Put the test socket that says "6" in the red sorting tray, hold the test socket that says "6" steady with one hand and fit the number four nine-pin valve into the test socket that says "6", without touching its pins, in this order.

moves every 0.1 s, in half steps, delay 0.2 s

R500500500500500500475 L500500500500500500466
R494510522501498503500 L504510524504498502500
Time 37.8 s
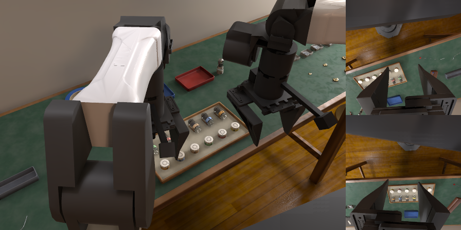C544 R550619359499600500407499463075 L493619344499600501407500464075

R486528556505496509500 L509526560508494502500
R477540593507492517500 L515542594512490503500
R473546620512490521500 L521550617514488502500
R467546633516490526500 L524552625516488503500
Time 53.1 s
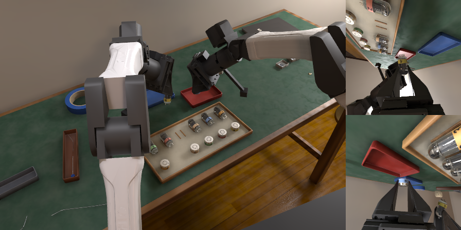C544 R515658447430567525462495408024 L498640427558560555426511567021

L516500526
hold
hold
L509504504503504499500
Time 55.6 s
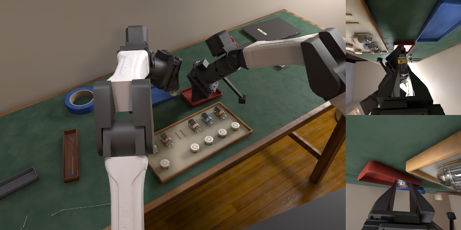C544 R515666446430568523464494407034 L502640434564552557435498576021

hold
R500526491
R505522494499486502500
R508516497503472504500
R511514496505460507500
R514512498506454510500
R517508502508456511500
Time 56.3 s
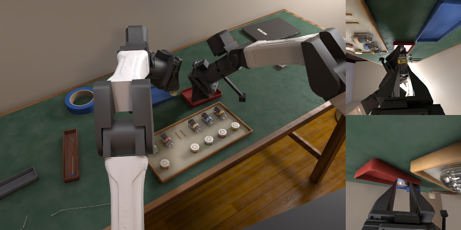C544 R515666446426565516475496403034 L501640434564552557435498576021

R515506501508460511500
R512506499505468507500
R507506499504478506500
R505508498501488503500
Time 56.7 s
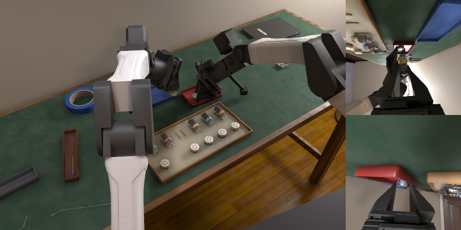C544 R517665446419559498504502400034 L502640434564552557435498576021

hold
hold
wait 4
R505506503498500499500 L519522507502504496500
R507500508500502500500 L531536513503504490500
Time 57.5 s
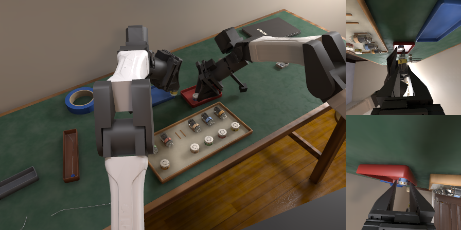C544 R517665446419558493511504401034 L502640434564552557435498576021

R508502506 L543532525509506486500
R507502503500500500497 L552524534512506484500
R504502502500500500496 L556526536512506484500
L554532535511506487500
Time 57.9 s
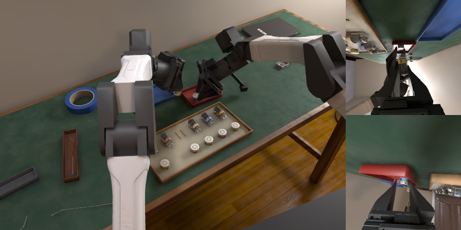C544 R518664447419558494510504401034 L505642437567547558436498576021

R504502502500500500497 L545530531507506490500
L538524527505504494500
R504502502500500500497 L528520520
L522516515501500498500
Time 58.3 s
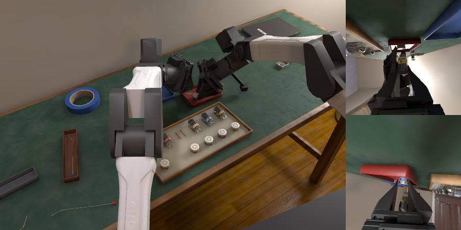C544 R518664447419558494510504401027 L514647443572537559437497578021

R504502502500500500497 L514514509
hold
hold
hold
